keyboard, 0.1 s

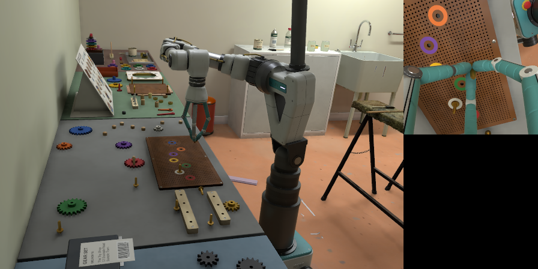R 4 531 1291, 1 100 -1, 82 -1 -57, 3, tips 0 -5 199, 8 5 199, -8 5 199. Base. Camera 625, 2 37 93, 100 -6 0

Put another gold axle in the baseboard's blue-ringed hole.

> a13 w18 x3
